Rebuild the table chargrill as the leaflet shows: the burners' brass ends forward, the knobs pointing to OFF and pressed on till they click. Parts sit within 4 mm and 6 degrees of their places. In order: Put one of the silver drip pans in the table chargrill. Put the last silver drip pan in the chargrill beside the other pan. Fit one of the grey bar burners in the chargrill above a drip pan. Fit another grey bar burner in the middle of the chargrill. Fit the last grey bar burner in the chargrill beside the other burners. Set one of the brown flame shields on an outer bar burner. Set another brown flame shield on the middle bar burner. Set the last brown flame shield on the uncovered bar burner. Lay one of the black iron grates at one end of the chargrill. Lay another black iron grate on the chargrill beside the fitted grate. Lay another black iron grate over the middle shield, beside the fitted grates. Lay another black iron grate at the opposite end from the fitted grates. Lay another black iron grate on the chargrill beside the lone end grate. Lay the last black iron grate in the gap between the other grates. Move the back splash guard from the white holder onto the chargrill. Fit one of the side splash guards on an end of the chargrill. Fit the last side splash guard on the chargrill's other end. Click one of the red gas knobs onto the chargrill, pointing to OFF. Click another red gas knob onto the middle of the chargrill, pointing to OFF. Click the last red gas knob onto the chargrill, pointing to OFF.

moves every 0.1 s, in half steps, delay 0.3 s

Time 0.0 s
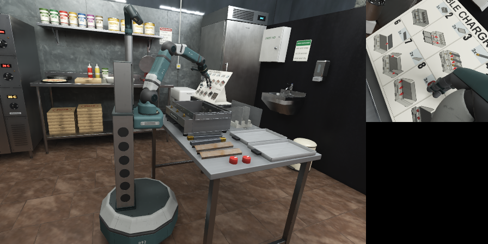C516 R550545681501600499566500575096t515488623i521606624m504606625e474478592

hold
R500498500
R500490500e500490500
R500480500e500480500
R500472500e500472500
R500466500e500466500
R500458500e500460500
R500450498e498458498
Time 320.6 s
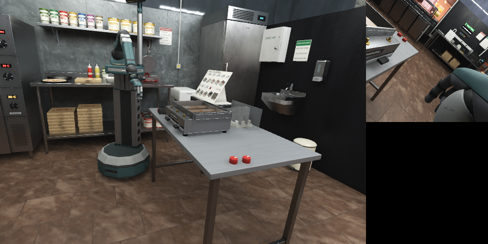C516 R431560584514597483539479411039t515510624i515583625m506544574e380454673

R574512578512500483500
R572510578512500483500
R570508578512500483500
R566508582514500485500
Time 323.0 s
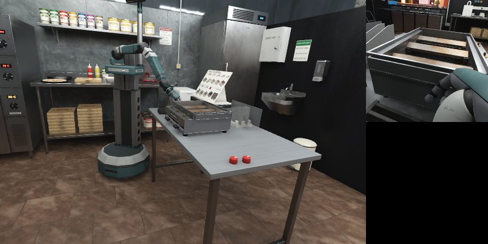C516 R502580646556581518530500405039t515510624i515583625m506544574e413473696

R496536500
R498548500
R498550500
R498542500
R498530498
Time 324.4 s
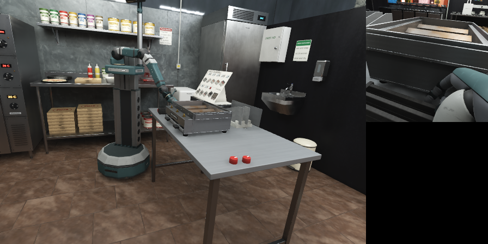C516 R501594645556581518530500405033t515513624i515579625m506544574e414486695

Rt501509499i501491499m500500499
Rt501520496i502479496m500500497
Rt502529493i503470492
Rm500500497
Rt503531492i504470491m500500497
R500500502t503531492m500500497
Rm500500497
hold
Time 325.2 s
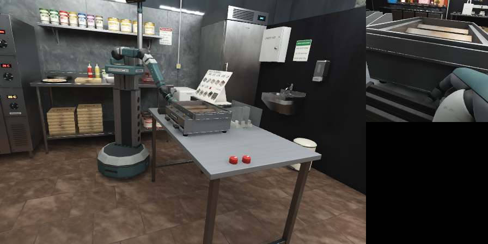C516 R501594645556581518530500405027t515517624i515575625m506544571e414486695

Rt502530492m500500497
R500496500
R502478500m500500497
R502456500
R502436500
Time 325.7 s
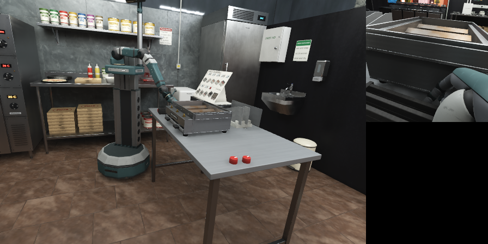C516 R501594645556581518530500405027t515517624i516575625m506544566e414486695

R498424502
R498414500t507530492m500501499
R502404498
R509400495
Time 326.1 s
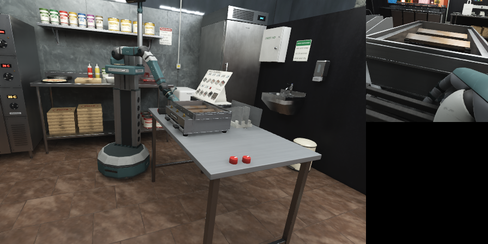C516 R501587645556581518530500405027t512517624i516575625m506544563e413479695

R515398490
R522402482
R523408470500502500500
R508430449500506500500
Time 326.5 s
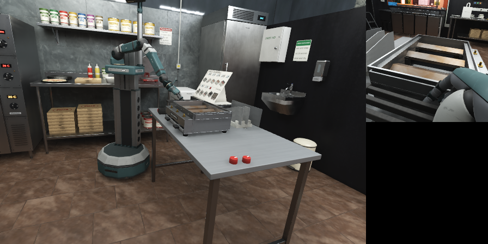C516 R502568645556581517530500405027t514517624i516575625m506545563e411464697

R484456428500510500500
R463488419500512500500
R453510418500514498500
R454518427500512498500
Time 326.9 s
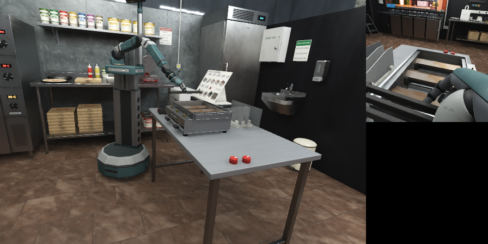C516 R506551638556581516528500404027t514517624i516575625m506545563e408456697

R459514437498510500500
R465508452498508500500t506531492
R474504465500506500500
R486498482
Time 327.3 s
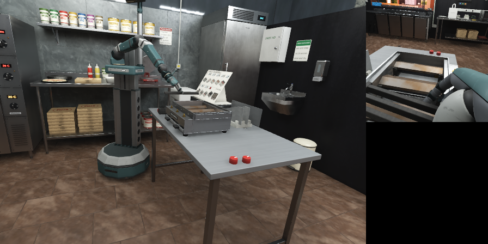C516 R498552620558581511519500402027t514517624i516575625m506545563e405460690

hold
hold
R498494500
hold
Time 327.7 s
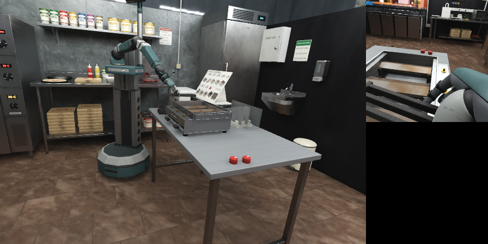C516 R493554613558581509515500401027t515517624i516575625m506545563e403463687

hold
hold
hold
R498492502
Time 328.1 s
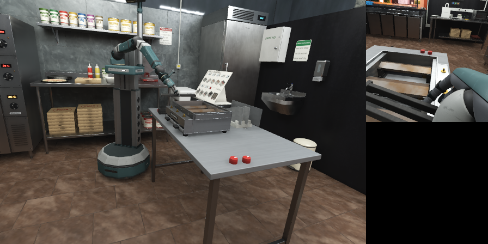C516 R493554612558581509515500401027t515517625i516575625m506545563e403464686

hold
hold
hold
R498494502 B503500504
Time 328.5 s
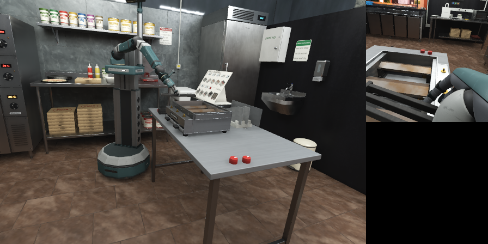C516 R493554612558581509515500401027t515517625i516575625m506545563e403463686

B510500517
R498494500500500498500 B521501534
R500496502 B530501550
B537502560
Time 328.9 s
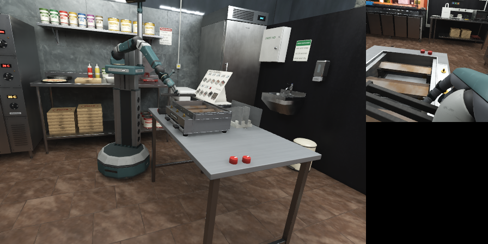C516 R493554613558581509515500401027t515517625i516575625m506545563e403463686

R500496502 B539502564
B538502563
B533502554
B526501541
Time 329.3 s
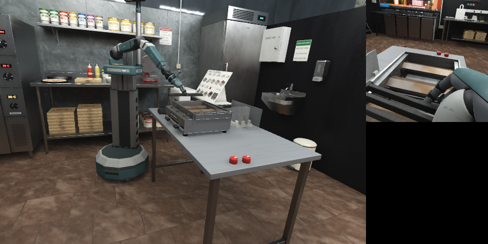C516 R510554622556581516528500404027t515517625i516575625m506545563e410463683

R496492500 B515501523
hold
R494492499
R496492502
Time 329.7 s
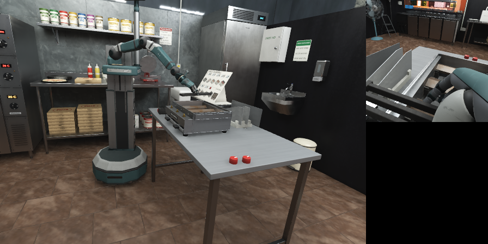C516 R528554637553581526543500410027t516517625i516575625m506545563e420463680

hold
Rt506531491
hold
hold
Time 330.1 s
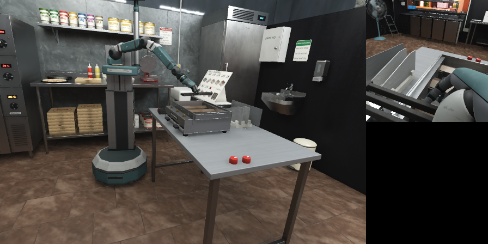C516 R529554638553581526544500410027t516517625i516575625m506545563e420463680

hold
R488494483500502500500
R478494463500506500500
R468494444500508502500
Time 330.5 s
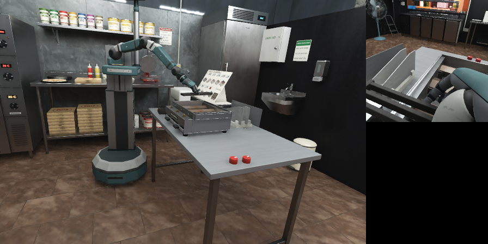C516 R529554637553581526544500410027t518517624i516575625m506545563e420463680

R463496436500508502500t503530492
R463504436500510502500
R468514446500508502500
R479522468
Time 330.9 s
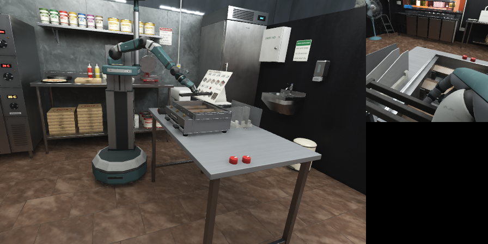C516 R525554630553581524541500409027t518517624i516575625m506545563e419463677

R490524485
R494514497
R496500500
hold
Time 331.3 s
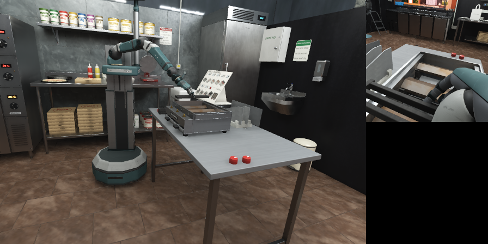C516 R519558619553582521536500407027t518517625i516575625m506545563e417465672

Rt502530492
hold
R500494500496498500500
R498494500494496499500
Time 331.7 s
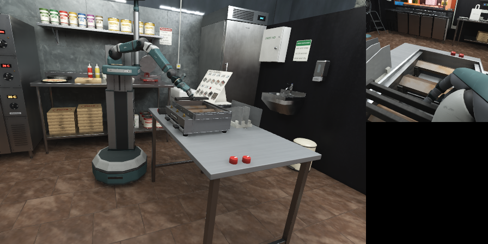C516 R519560619553582521536500407027t517517625i516575625m506545563e417467672

R498494502494496501500
R498494502496496502500
hold
hold
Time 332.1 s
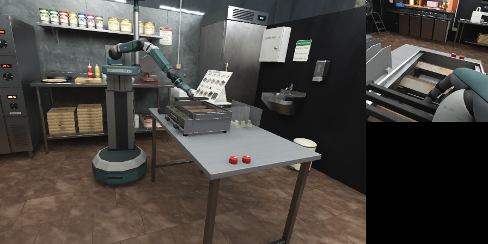C516 R519560618553583519537498407027t516517624i516575625m506545563e417467672

R498504502504502498500
R498516502506504499500
R498522502504504498500
R500520500
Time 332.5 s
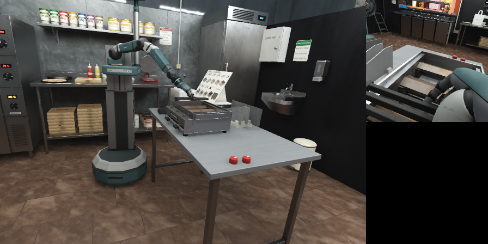C516 R519560618552584519539497408027t516517624i516575625m506545563e417467672

R498516500
R498514500
R498504500
hold
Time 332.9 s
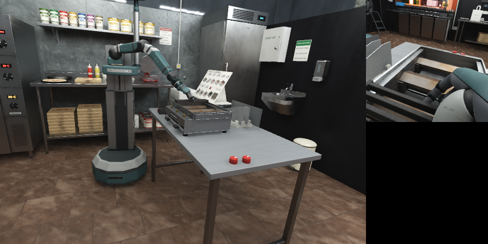C516 R519565619553583520537499407027t516517624i516575625m506545563e418471671

hold
hold
hold
R500500500t503523495i502477494
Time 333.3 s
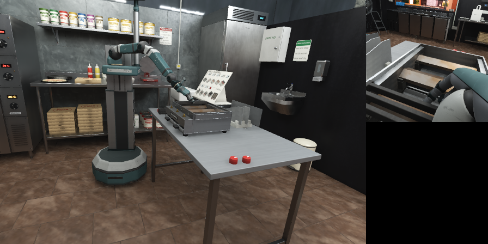C516 R519568619553583520537499407027t516517624i516575625m506545563e418473671

Rt501508499i500492499
Rt500499500i500501500
Rt500498500i500502500
hold
hold
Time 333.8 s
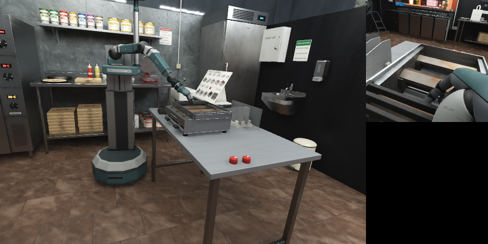C516 R519568619553582520537499407029t516517625i516576625m506545563e418474671

R498500500t499503500i499499500m500498512
Rt500507499i500495499m500498511
Rt500511499i500490499m500500505
Rt500512498i501489498m500500497
Rt500510499i501491499m500500497
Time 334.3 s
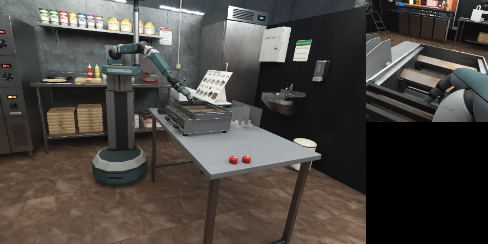C516 R519568619553582520537499407031t516515625i516578625m506544565e418474671

Rt500508499i501493499m500500497
R498502500t499506499i500495499m500500497
Rt500505500i500496500
Rt500504500i500497500m500501499
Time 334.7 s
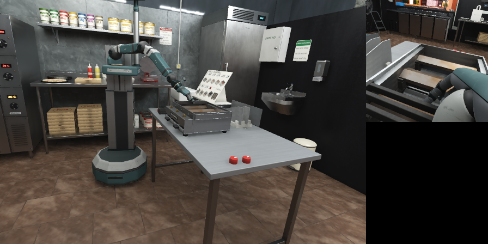C516 R519568619553582520537499407028t516517624i516576625m506543569e418474671

hold
Rm500500501
R502498498504500504500t499503500i500497500m500500502
R502494498507502509500m500500502
R502490496513504511500m500500502
R504488496516506516500
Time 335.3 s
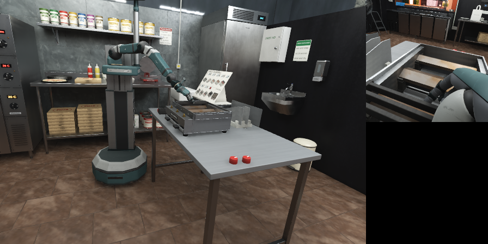C516 R519568619553582520537499407029t516517625i515577625m506544567e418474671

R506490497518506518500i500498499m500500502
R504492496514506516500t501503500i500499500
R500496502511504511500t501502499m500500502
R495498508t500502499i500499500
